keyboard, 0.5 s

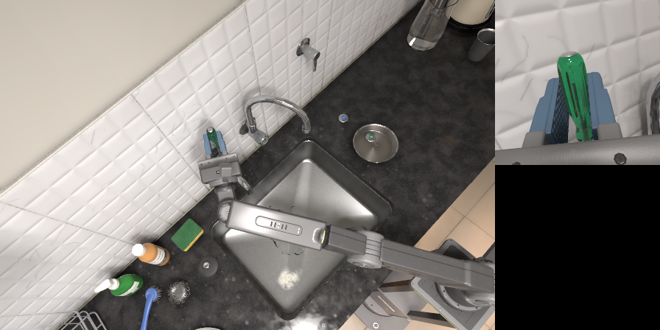R -177 664 358, -19 -30 93, 98 5 22, 21. Camera 1914, -13 91 39, 99 14 0

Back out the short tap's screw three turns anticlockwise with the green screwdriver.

> a3 f9 w3 k1 q6 l2 x21
